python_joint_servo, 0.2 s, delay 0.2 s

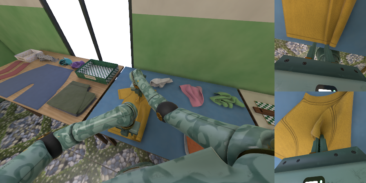R joints 51 -8 -12 49 135 116 8, 583 -157 806, 2 -15 -99, -55 -83 11, 3. L joints 51 10 -78 109 97 -134 -74, 310 -16 854, -1 1 -100, -54 -84 0, 28. Torso joints 344. Base. Head -14 49. Camera 140 -19 1378, 64 -16 -75, -25 -97 0
right.servo_j([0.884, -0.135, -0.205, 0.859, 2.364, 2.021, 0.145])
right.gripper.move(0.003)
left.servo_j([0.886, 0.166, -1.355, 1.909, 1.699, -2.341, -1.297])
left.gripper.move(0.028)
torso.move(0.344)
base.move(0.000, 0.000, 0.000)
head.move(-0.248, 0.849)

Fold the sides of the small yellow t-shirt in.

right.servo_j([0.932, -0.167, -0.203, 0.746, 2.349, 1.950, 0.205])
right.gripper.move(0.005)
head.move(-0.250, 0.850)
